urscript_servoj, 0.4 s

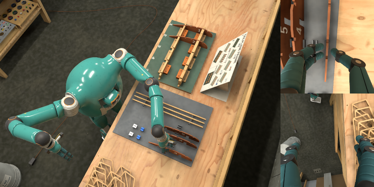R joints 101 131 -57 118 125 -111 10, 226 -455 236, 4 3 -100, 98 18 5, 126, tips 0 -75 146, 12 74 147, -12 74 147. L joints 116 20 -86 44 -88 84 -25, 646 5 93, 28 10 -95, 30 -95 -1, 15, tips 0 16 145, 12 -16 147, -12 -15 146. Torso joints 466. Base. Camera 880 -369 1681, -35 30 -89, 73 68 -6
servoj([1.7677, 2.2870, -0.9979, 2.0590, 2.1858, -1.9292, 0.1702]) # right
rq_move(0) # right
set_thumb([0.000, -0.075, 0.146]) # right
set_index([0.012, 0.074, 0.147]) # right
set_middle([-0.012, 0.074, 0.147]) # right
servoj([2.0184, 0.3540, -1.4942, 0.7650, -1.5430, 1.4678, -0.4295]) # left
rq_move(225) # left
set_thumb([0.000, 0.016, 0.145]) # left
set_index([0.012, -0.016, 0.147]) # left
set_middle([-0.012, -0.015, 0.146]) # left
set_torso([0.466])
set_base([0.000, 0.000, 0.0000])

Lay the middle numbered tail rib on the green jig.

servoj([2.0092, 0.3512, -1.4980, 0.7680, -1.5498, 1.4541, -0.4238]) # left
set_thumb([0.000, 0.017, 0.145]) # left
set_middle([-0.012, -0.015, 0.147]) # left
